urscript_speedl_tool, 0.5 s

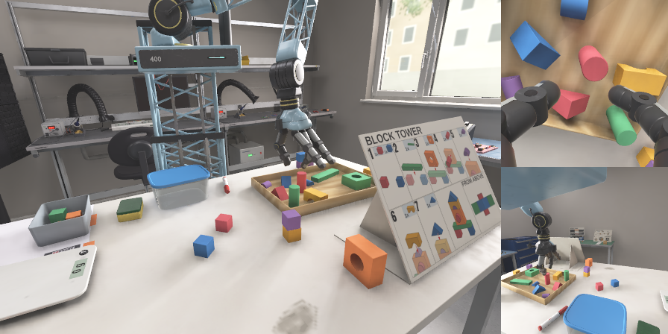R 142 257 801, 11 99 -3, 65 -10 -75, 48, tips 0 -37 176, 30 118 163, 0 35 178, -30 125 157. Camera 376, -1 32 95, 100 4 0

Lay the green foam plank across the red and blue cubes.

speedl(in_tool([0.205, -0.013, 0.079, 0.05, 0.01, 0.35]), a=5)
rq_move(174)
set_thumb([0.000, 0.000, 0.000])
set_index([0.000, 0.003, -0.003])
set_middle([0.000, 0.000, 0.000])
set_ring([0.000, 0.000, 0.000])
